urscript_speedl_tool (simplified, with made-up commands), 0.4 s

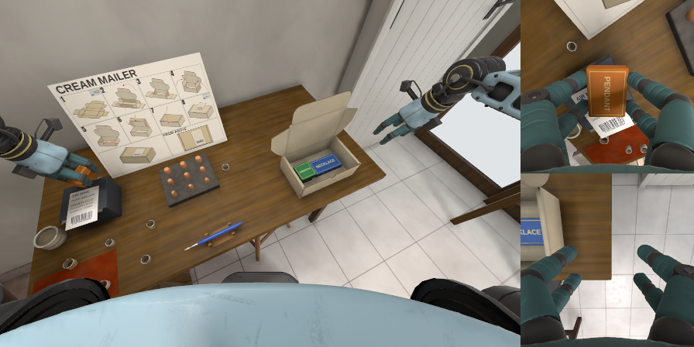R 406 440 425, -10 97 23, 91 0 42, 64, tips 19 -40 131, 19 40 131, -19 40 131, -19 -40 131. L -479 436 269, 1 99 16, 99 1 -14, 39, tips 19 27 131, 19 -27 131, -19 -28 131, -19 27 131. Base. Head 0 58. Camera 580, 0 85 53, 100 0 0

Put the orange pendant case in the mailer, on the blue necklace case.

right: speedl(in_tool([0.000, 0.000, 0.000, 0.00, 0.00, 0.00]), a=5)
right: rq_move(108)
right: set_thumb([0.000, 0.000, 0.000])
right: set_index([0.000, 0.000, 0.000])
right: set_middle([0.000, 0.000, 0.000])
right: set_ring([0.000, 0.000, 0.000])
left: speedl(in_tool([0.037, 0.272, 0.017, -0.15, 0.00, 0.90]), a=5)
left: rq_move(201)
left: set_thumb([0.000, 0.000, 0.000])
left: set_index([0.000, 0.000, 0.000])
left: set_middle([0.000, 0.000, 0.000])
left: set_ring([0.000, 0.000, 0.000])
set_base([0.000, 0.000, 0.000])
set_head([0.00, 0.00])
